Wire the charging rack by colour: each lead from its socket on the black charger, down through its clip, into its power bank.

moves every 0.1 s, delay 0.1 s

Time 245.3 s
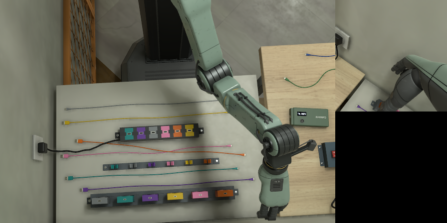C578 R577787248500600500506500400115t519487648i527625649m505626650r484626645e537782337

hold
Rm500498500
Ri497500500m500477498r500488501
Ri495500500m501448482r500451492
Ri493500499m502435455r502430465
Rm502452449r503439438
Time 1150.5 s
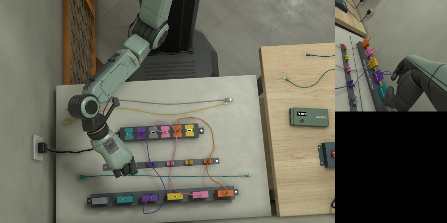C578 R462806269502596472557476421009t522536629i523577630m508552589r487548580e486782374

R485491507515525488500
R485492506513525489500
R485493506512525490500
R485494505512525490500
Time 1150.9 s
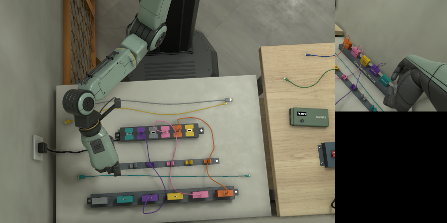C578 R456802273512599489518487403009t522536629i523577630m508552589r487548580e484782373

R487495504511523491500
R491497503507517494500
R494499502505511497500
R497500501503506498500
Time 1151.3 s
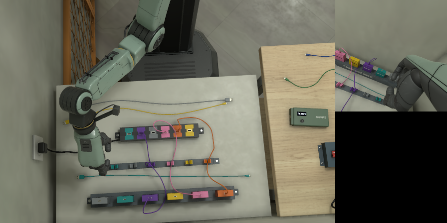C578 R452801275521598497490499400009t522536629i523577630m508552589r487548580e483781371

R500499500
hold
hold
hold
B508500500
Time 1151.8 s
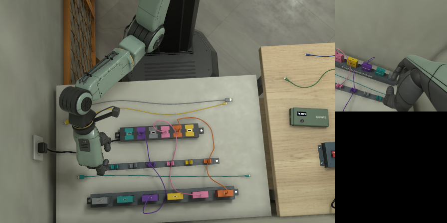C578 R452801275522598497489500401009t522536629i523577630m508552589r487548580e483781371

B522500500
B532500500
B533500501
B526500501
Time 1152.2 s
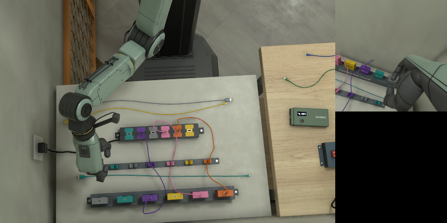C578 R452801262522598497489500401009t522536629i523577630m508552589r487548580e483781360

B512500500
hold
hold
hold
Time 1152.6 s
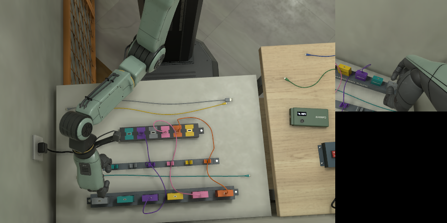C578 R453801260522598498489500401009t522536629i523577630m508552589r487548580e484781356

hold
hold
hold
hold
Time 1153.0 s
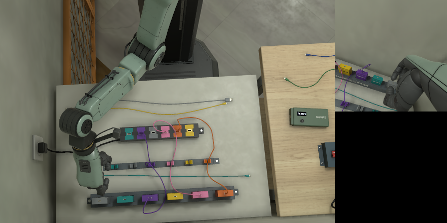C578 R453801259522598498489500401009t522536629i523577630m508552589r487548580e484781356

hold
hold
hold
R500505499e500504500
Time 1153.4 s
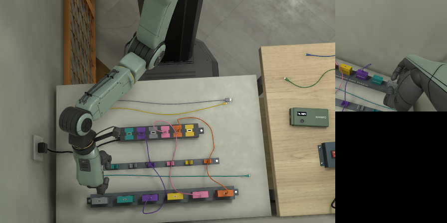C578 R453801260522598497489500401009t522536629i523577630m508552589r487548580e484781356

R500510500e500511500
R500517501e500518500
R500522500e500521500
R500527500e501522502
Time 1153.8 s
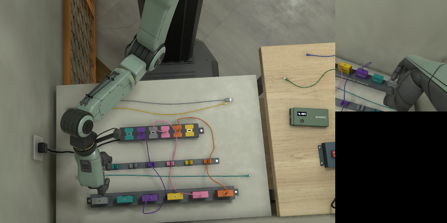C578 R453807260522598497489500401009t522536629i523577630m508552589r487548580e484788357

R500525500e501521501
R500520500e500520500
R500519500e500520500
R501519500e500520500
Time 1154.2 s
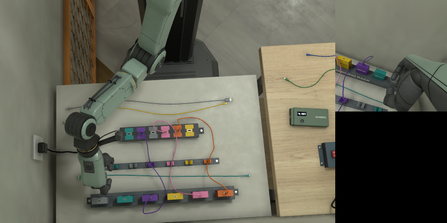C578 R452817260522598497489500401009t522536629i523577630m508552589r487548580e484797357

R501520500e500520500
R500519500e500520500
R500519500e500520500
R500517500e499520499
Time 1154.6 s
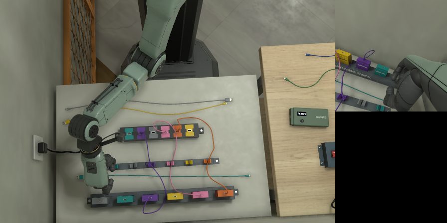C578 R453826260522598497489500401009t522536629i523577630m508552589r487548580e484806357

R500513500e499519498
R500506500
hold
hold
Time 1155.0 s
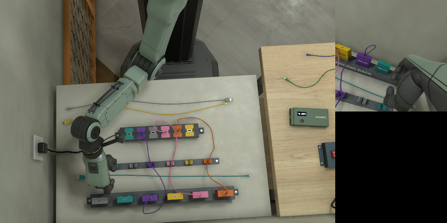C578 R453830260522598497489500401009t522536629i523577630m508552589r487548580e484811356

hold
hold
R497501501502504499500
R493501501503510497500
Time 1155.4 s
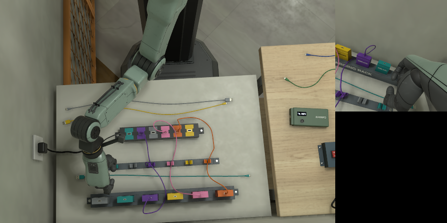C578 R452831260522598498488500401009t522536629i523577630m508552589r487548580e483811356

R489501502505518495500
R485501503508524494500
R482501502508528493500
R481501502508529493500
